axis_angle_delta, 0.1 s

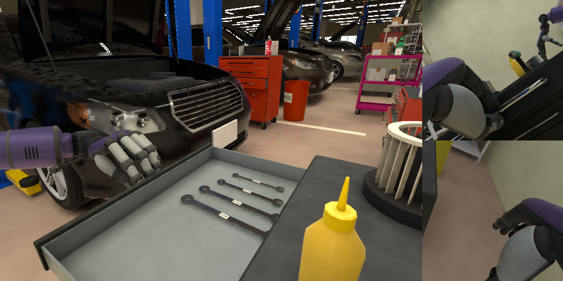R 722 -635 800, 0 0 -100, 100 0 0, 168, tips 26 -18 216, 37 182 218, 7 183 219, -22 184 213, -49 181 180. L 528 419 663, 51 -64 -57, -35 45 -82, 0, tips 27 -70 216, 37 -93 219, 7 -93 219, -22 -97 213, -48 -92 192. Camera 568 -175 1014, 26 89 -37, 96 -29 -3

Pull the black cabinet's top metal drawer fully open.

right position: 0.0 0.0 0.1; rotation: 0.04 -0.99 -0.10 0.1
left position: -0.3 0.2 0.3; rotation: -0.08 0.71 0.70 0.4; thumb: 0.0 0.2 0.0; index: 0.0 -0.1 0.0; middle: 0.0 -0.1 0.0; ring: 0.0 -0.1 0.0; little: 0.0 -0.1 0.0
